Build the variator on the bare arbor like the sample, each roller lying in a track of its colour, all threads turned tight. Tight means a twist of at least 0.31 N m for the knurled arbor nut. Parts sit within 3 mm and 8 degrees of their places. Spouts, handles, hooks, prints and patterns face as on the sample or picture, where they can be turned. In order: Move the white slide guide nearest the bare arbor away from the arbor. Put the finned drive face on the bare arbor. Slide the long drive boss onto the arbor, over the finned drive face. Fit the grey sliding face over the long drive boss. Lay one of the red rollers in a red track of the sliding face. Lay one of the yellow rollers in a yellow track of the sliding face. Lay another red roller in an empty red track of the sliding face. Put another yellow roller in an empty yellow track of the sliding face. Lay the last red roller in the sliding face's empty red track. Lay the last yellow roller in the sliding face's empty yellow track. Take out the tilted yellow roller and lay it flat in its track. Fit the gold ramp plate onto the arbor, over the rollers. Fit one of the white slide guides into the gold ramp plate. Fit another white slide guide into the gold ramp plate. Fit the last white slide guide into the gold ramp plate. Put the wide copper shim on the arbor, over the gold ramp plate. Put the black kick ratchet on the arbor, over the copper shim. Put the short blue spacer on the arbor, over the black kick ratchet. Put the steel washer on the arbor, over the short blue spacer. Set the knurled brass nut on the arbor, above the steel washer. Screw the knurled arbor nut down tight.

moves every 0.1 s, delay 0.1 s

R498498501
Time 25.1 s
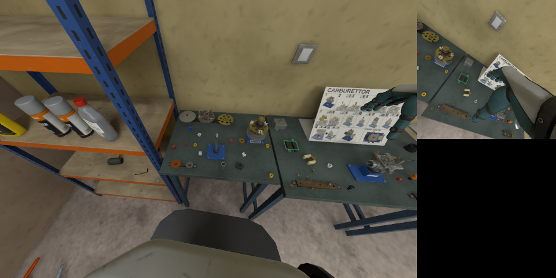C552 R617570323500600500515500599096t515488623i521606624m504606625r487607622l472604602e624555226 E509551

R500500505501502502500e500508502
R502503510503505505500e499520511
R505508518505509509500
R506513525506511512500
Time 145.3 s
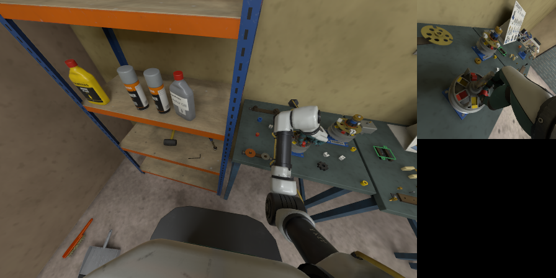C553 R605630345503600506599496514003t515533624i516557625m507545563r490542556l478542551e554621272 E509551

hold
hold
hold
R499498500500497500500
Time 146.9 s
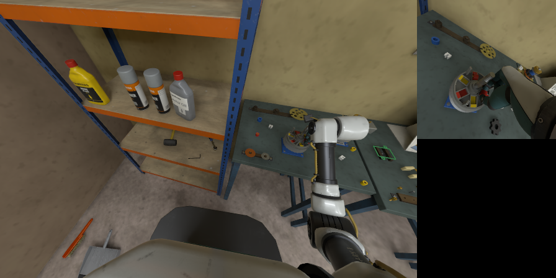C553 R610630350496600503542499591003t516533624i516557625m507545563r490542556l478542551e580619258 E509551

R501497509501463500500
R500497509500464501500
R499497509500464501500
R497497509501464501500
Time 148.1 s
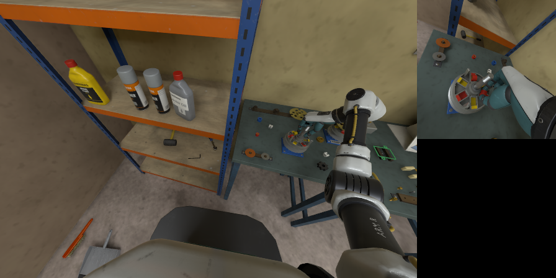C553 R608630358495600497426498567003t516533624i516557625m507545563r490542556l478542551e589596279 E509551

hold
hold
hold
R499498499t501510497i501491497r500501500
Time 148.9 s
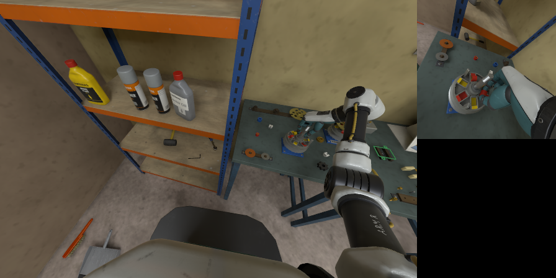C553 R608630358494600496424498565005t516532624i516559625m507545563r490542556l478542551e588594281 E509551

R499483499i500503500
R499479499t500499500i500503500m500500502r500500502l500499501
R499480499i500503500r500497503l500498504
R499486499i499502500m500499507r500499506l501497504
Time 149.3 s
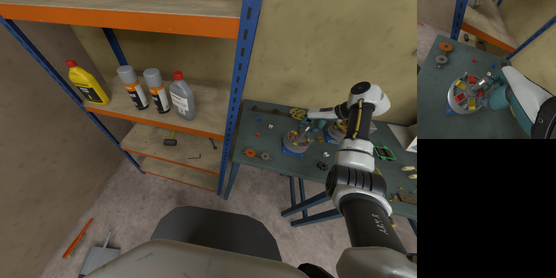C553 R608624358494600496424498565009t516529624i516562625m507545564r490542557l478541551e589593282 E509551

Rm500499504r500499504l501499505
Rm500497505r500500503
Rm499499504r500500502l500500502
Rr500500502l500500502
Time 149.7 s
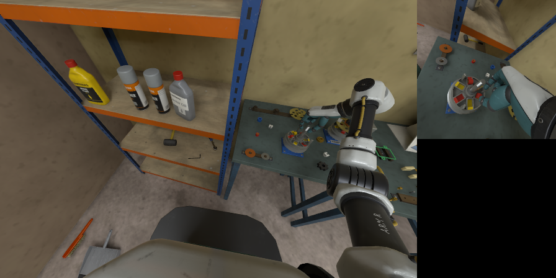C553 R608622358494600496424498565009t516529624i515564625m507542570r490540562l479540557e589592282 E509551

R502496496500502500500t500495500i500505500r500500502
R508495491499504501500m500501502r500500502l500500502
R519495482498509503500r500500502
R531497472498515505500r500500502
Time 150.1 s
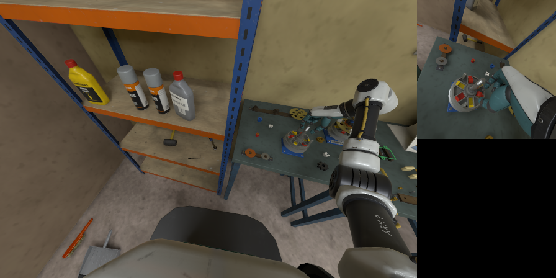C553 R610621357493600495426498568015t515525624i515568625m506543573r490540564l478539559e591592281 E509551

R541501463498521507500
R547505455497525509500
R548509451497528510500
R548511449497529510500
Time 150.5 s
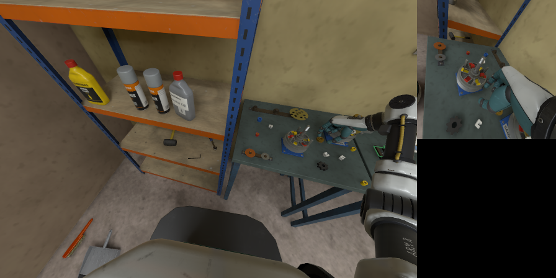C553 R626623343482598495448494585016t515525624i515569625m506543574r490540566l478539559e602593265 E509551

R548513449497530509500
R549514451497529508500
R550516452497529507500
R550517452497529507500
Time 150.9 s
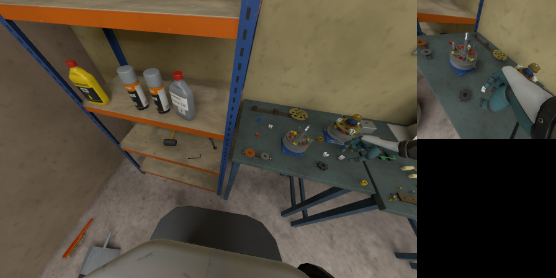C553 R644628325470595501485494599016t515525624i515569625m506543574r490540566l478539559e615588240 E509551

R545519454497527506500
R538521459497525505500
R527522469497519503500
R516521479497513501500
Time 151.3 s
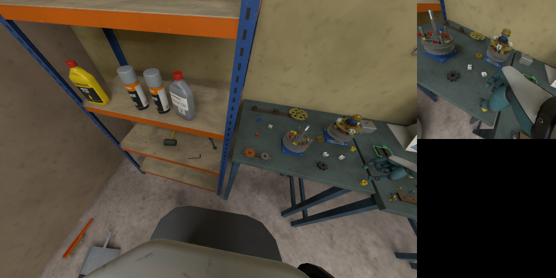C553 R660636309464593509519498598016t515525624i515569625m506543574r490540566l478539559e620576225 E509551

R506515490498506500500
R500507496
R498501499
R497499499500500500500
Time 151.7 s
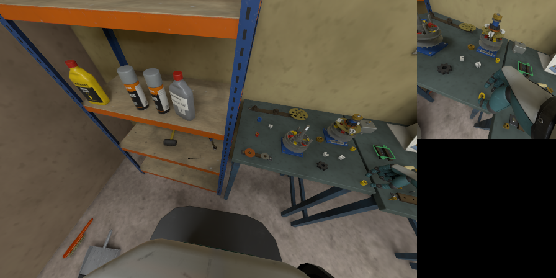C553 R664642306464593510527500596016t515525624i515569625m506543574r490540566l478539559e620576223 E509551

R498498499
hold
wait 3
R497498500
R496497500
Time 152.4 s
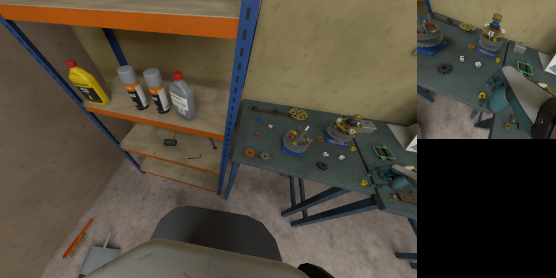C553 R664642305464593510527500596016t515525624i515569625m506543574r490540566l478539559e620576223 E509551

hold
hold
hold
R499505498
R499512498
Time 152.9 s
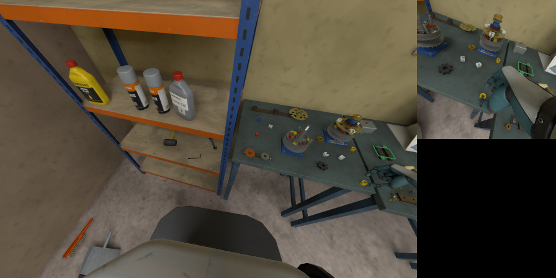C553 R663642306464593510527500596016t515525624i515569625m506543574r490540566l478539559e620576223 E509551

R498517499
R498514500
R498509499
hold
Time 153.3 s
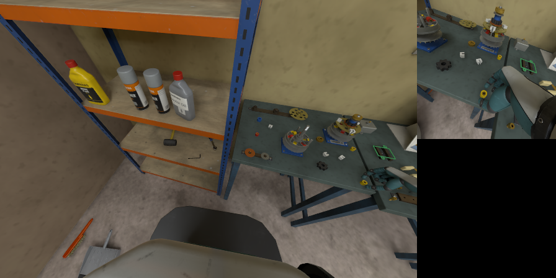C553 R663647305464593510527500596016t515525624i515569625m506543574r490540566l478539559e618581225 E509551

hold
hold
Rt500505500i500495500
hold
Ri500495500
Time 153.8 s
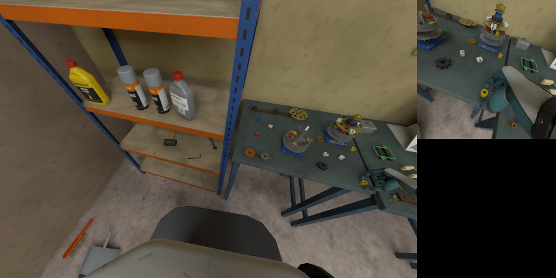C553 R663649305464593510527500596015t516525624i515568625m506543574r490540566l478539559e618582225 E509551

Rt499504500i500495500
Ri500495500
Rt499503500i500495500
Rt501500500i500498500
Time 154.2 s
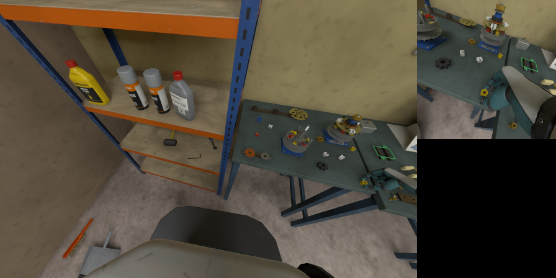C553 R663649305464593510527500596007t515531624i515562626m506543574r490540566l478539559e618582225 E509551

Rt501504499i501495498r500500499l501500500
Rt501509498i501491497m500500497r500500497l501500498
Rt501512496i502489496
R498497500i502490497m500500497r500500497l501500497
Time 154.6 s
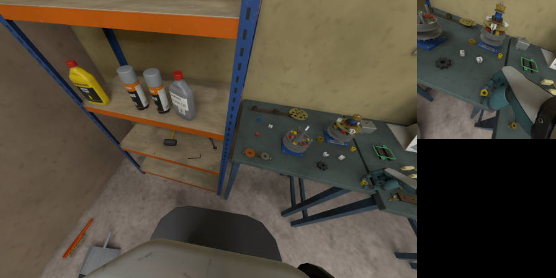C553 R663649305464593510527500596006t515531624i516560625m506543573r490540565l479539559e618582225 E509551

R498491500t501512497i502489497m500500497r500500497
R498485501499500498500m500500497l500500498
R496480504496497492500m500500497r500500497l500500498
R493479510492494485500m500500497r500500497l500500498
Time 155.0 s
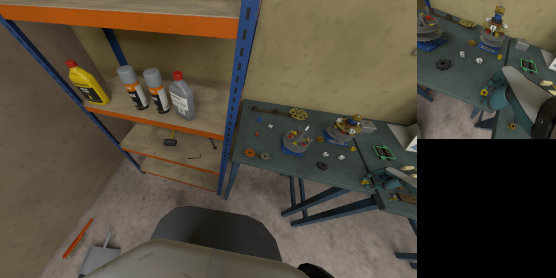C553 R663647305464593510527500596005t515532624i516560626m506544569r491540561l479539556e618580225 E509551

R490482513489491478500
R488486514488490474500m500500497r500501498l500501498
R485491514490489472500
R483495513493489472500
